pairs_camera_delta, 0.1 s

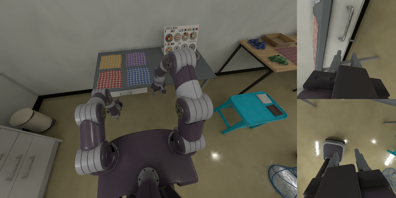R 71 -50 813, 0 52 85, 85 -44 27, 50. L -298 19 988, -16 -43 89, 22 86 46, 33. Base. Head -10 58. Camera 1587, 0 -53 -85

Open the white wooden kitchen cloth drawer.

R: position x=+0 y=+0 z=+0 | L: position x=+32 y=-11 z=+13 rotation rx=+5.4 ry=-0.6 rz=+7.5 | base forward=+0 left=+0 turn_left=+0.0
